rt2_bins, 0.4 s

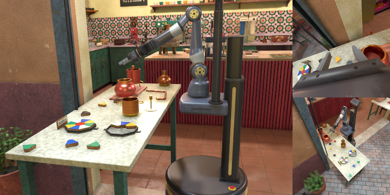R 563 92 1072, 87 10 -49, 4 -99 -13, 70. Base. Camera -99 1847 1337, 27 -93 -26, -96 -27 -3

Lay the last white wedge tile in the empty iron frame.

0 148 53 137 123 125 120 93 128 128 128
